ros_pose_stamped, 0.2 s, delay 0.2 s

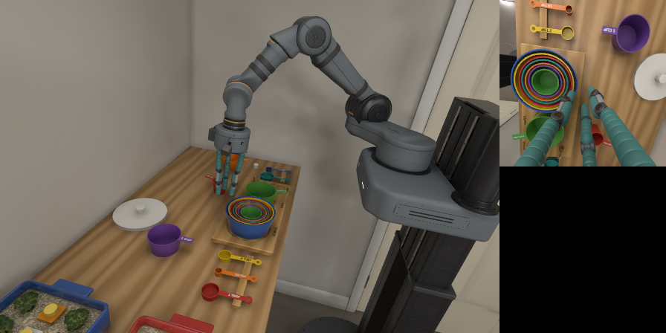R 540 65 134, 5 8 -100, 64 77 10, 32. Base. Camera 315 812 608, 18 -88 -45, -97 -24 9
pose: {position: {x: 0.5400, y: 0.0652, z: 0.1341}, orientation: {x: 0.339, y: 0.940, z: 0.048, w: 0.010}}
gripper: {position: 0.0320}
base: {forward: 0.0000, left: 0.0000, turn_left: 0.000}

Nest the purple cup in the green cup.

pose: {position: {x: 0.6022, y: 0.1598, z: 0.1161}, orientation: {x: 0.350, y: 0.935, z: 0.051, w: 0.013}}
